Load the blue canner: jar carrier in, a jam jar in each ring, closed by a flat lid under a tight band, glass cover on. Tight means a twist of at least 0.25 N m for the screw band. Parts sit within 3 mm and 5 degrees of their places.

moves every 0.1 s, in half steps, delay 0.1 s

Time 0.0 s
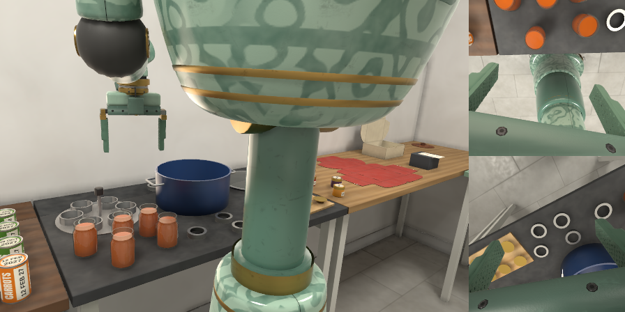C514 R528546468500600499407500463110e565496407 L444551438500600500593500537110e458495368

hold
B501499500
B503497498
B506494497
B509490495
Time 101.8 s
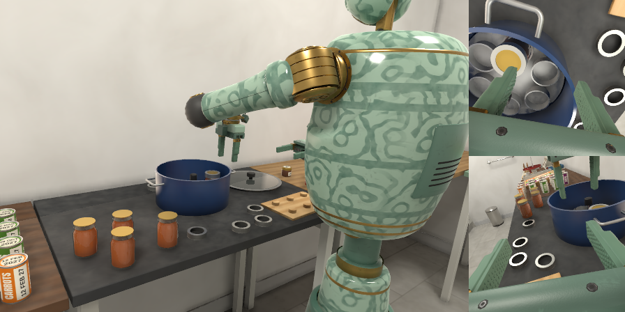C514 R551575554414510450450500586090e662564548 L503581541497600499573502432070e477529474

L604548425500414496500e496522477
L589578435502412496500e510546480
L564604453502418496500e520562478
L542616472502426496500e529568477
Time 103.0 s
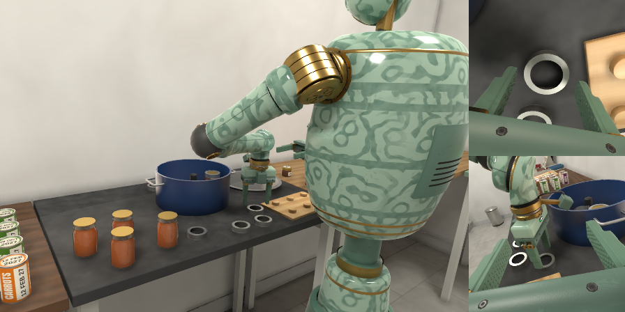C514 R551575554414510450450500586090e662564548 L525615525500600500597500523070e484548466

L500538500
L500534500
L498520499
L501508498
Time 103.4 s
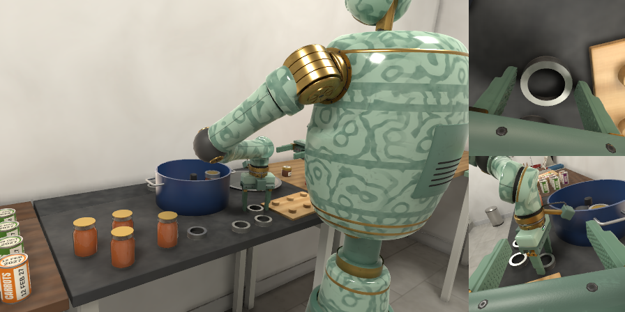C514 R551575554414510450450500586090e662564548 L524621525500600500597500523070e486551466

L501502498
hold
hold
L500498500500500500460
L500498500500500500460
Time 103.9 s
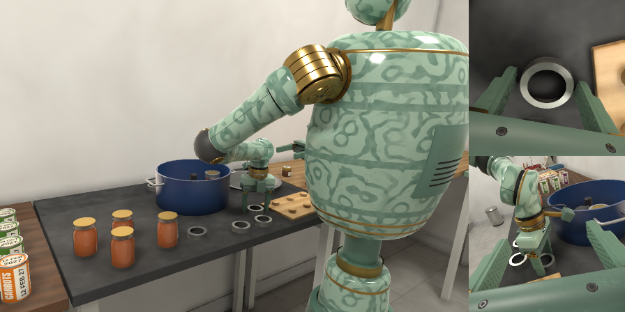C514 R551575554414510450450500586090e662564548 L524622525500600500597500523070e486551465

L500498500500500500460
L500498500500500500490
L500496500500500500490
L500478500500498500490
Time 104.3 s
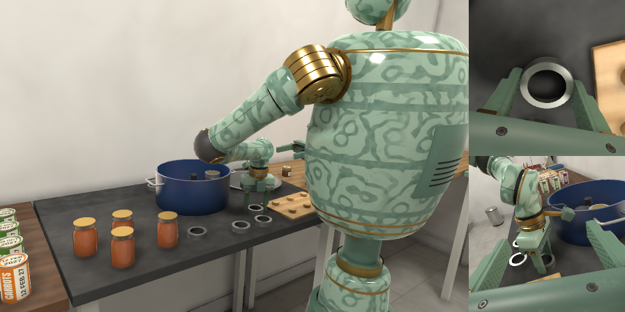C514 R551575554414510450450500586090e662564548 L524621525500600500597500523057e486551466

L499454497500494500500
L493420495501482498500
L486394488501470498500
L467386476498462499500
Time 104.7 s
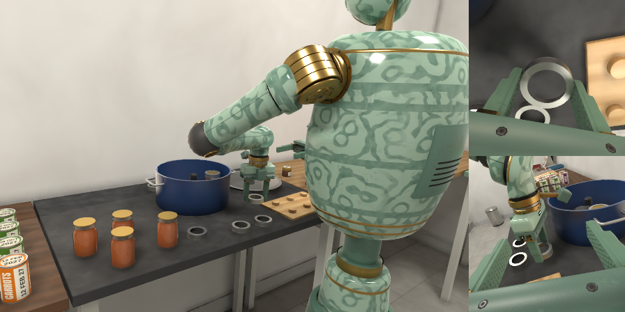C514 R551575554414510450450500586090e662564548 L523605524501600501594499535057e480543465

L447392461497456501500
L427410447498452499500
L412430436498448499500
L402454428498442499500
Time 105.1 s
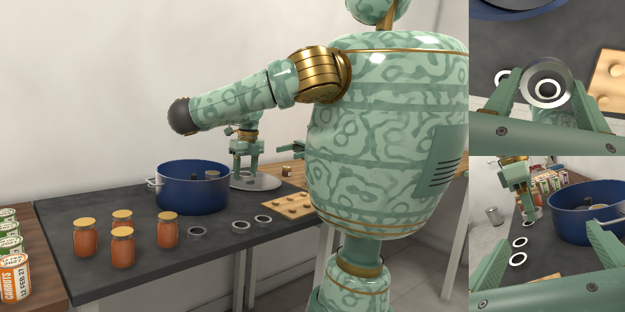C514 R551575554414510450450500586090e662564548 L508585513500600501576499565057e468528452

L394474425498440499500
L391488423498440499500
L391494423500438500500
L392498422499436502500
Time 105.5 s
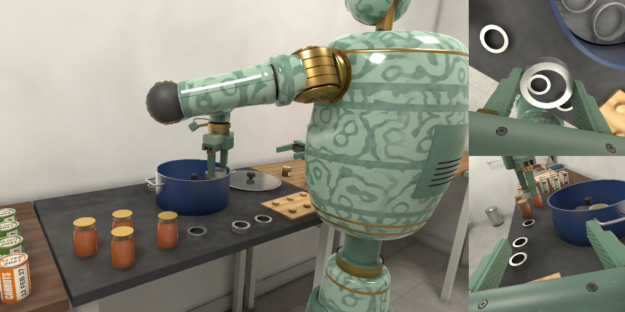C514 R551575554414510450450500586090e662564548 L484582497501600501538499592057e464519428

L392500422499436502500
L393500424500436500500
L393498424500436500500
L393498424500438500500
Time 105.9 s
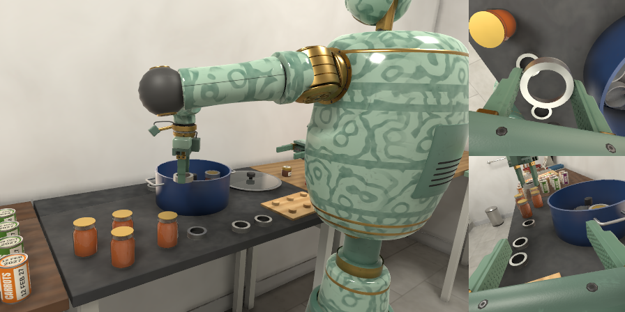C514 R551575554414510450450500586090e662564548 L461582480501600501490500600057e466512409

L392498422499438502500
L393500422499440502500
L393502424499444502500
L393504424500448500500
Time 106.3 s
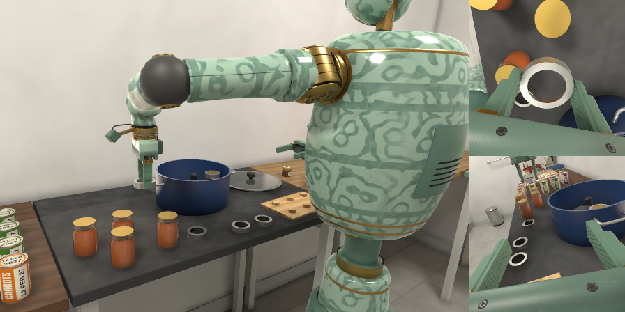C514 R551575554414510450450500586090e662564548 L437582463500600500447500585057e469508401

L394508425500452500500
L399520429499456502500
L409530437499460502500
L437538457499468502500
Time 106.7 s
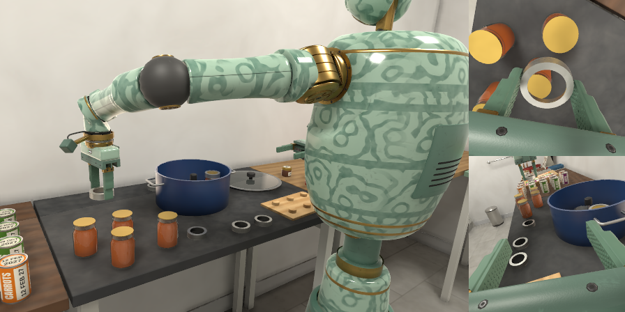C514 R551575554414510450450500586090e662564548 L415586448501600501421500562057e468510404

L468542478499478502500
L490534494499490502500
L499522502499498502500
L504510502
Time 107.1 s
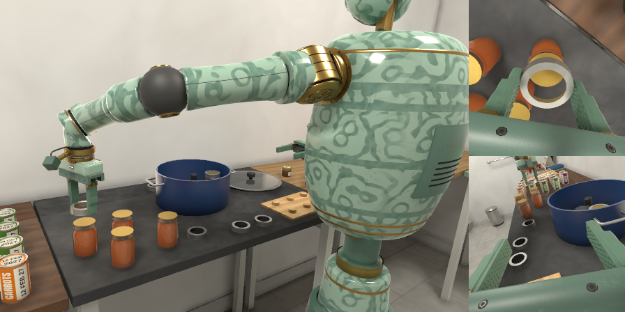C514 R551575554414510450450500586090e662564548 L410593445500600500415500553057e467514407

L502504501
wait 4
L502498501
hold
hold
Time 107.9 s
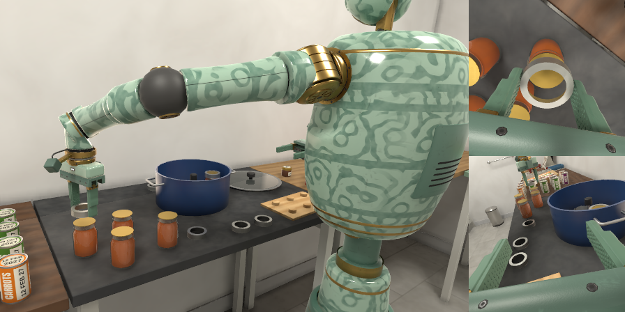C514 R551575554414510450450500586090e662564548 L410594445500600500415500553057e467514407

hold
L500522500499500497500
L500542500
L500540500501500498500
L500524500
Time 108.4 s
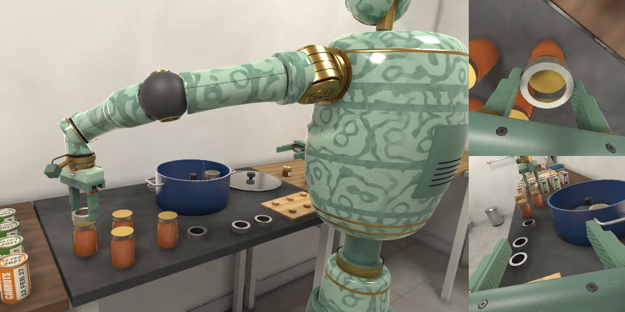C514 R551575554414510450450500586090e662564548 L410599445501600500415501553057e467517410

hold
L501502498
hold
hold
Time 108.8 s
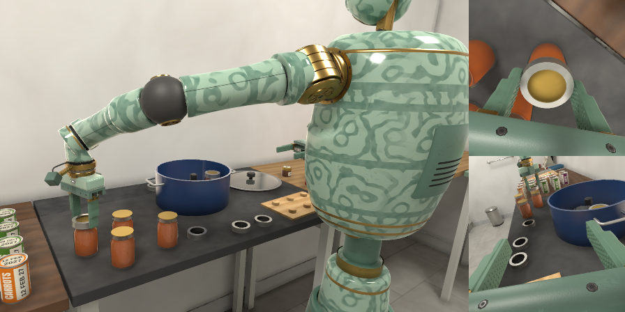C514 R551575554414510450450500586090e662564548 L410601445501600500415501553058e467518411

L501502498500528500500
L501504498500558500500
L501504498500584500500
L500504500500602500500
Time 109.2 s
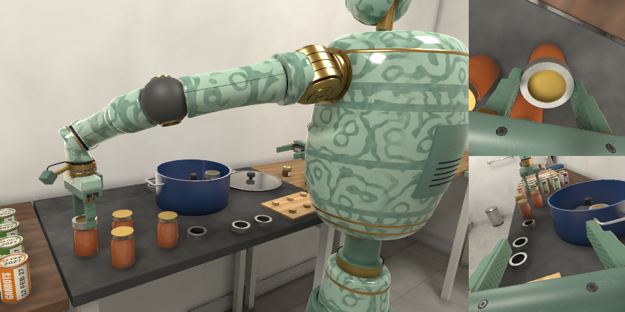C514 R551575554414510450450500586090e662564548 L411601445501600500442501581058e467518411

L500504500500610500500
L500504500500612500500
L501504498498612499500e498498504
L500504500498612499500
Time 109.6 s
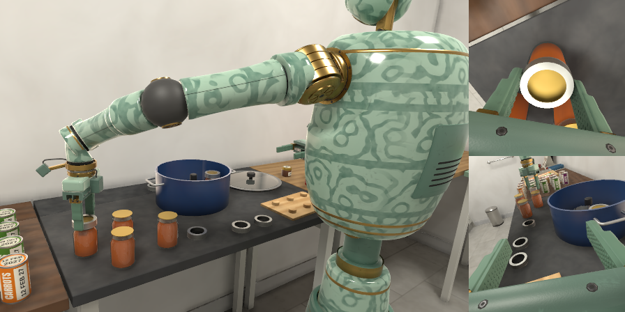C514 R551575554414510450450500586090e662564548 L410602445501600499521501598058e467519411

L500504500500612500500
L501506498500612500500
L501506498497612501500
L501506498497612501500
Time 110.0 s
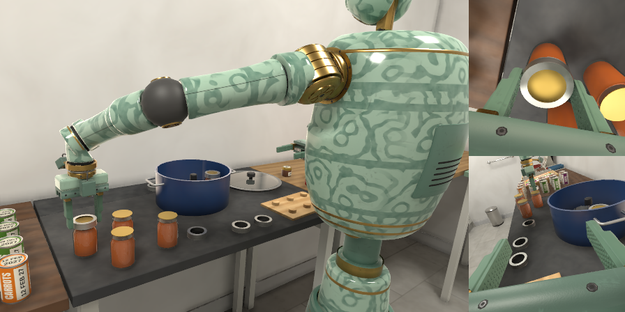C514 R551575554414510450450500586090e662564548 L410602445500600499586501550058e467519410

L501506498498612499500
L499506497498612499500
L501506498499612502500
L500506500499612502500
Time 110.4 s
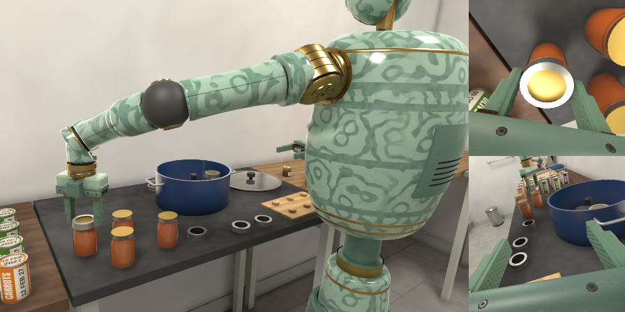C514 R551575554414510450450500586090e662564548 L410602445499600500595501470058e468520410

L498506499499614502500
L498506499500612500500
L500506500499612502500e497498501
L500506500499610502500
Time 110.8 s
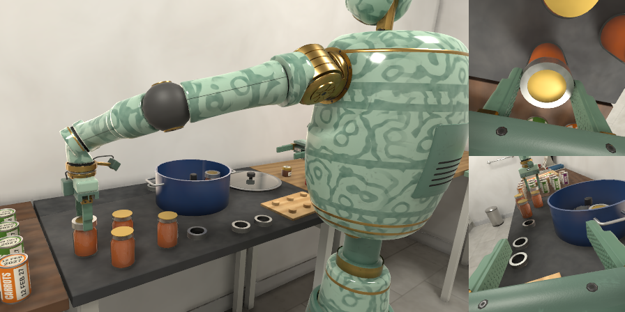C514 R551575554414510450450500586090e662564548 L410602445499600500541501409058e468520410

L500506500500602500500
L500506500500588500500
L500506500500554500500
L500506500500520500500
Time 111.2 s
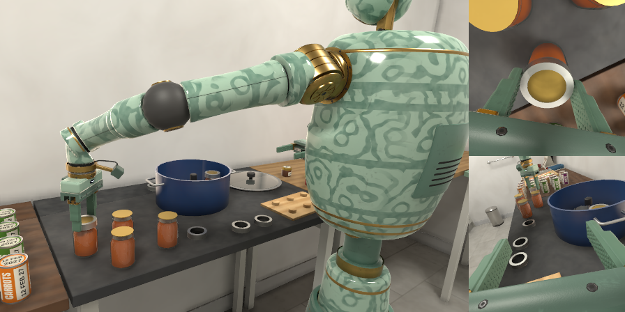C514 R551575554414510450450500586090e662564548 L410602445499600501481501402058e468521410

hold
hold
L500484500500496500500
L500458500500490500500
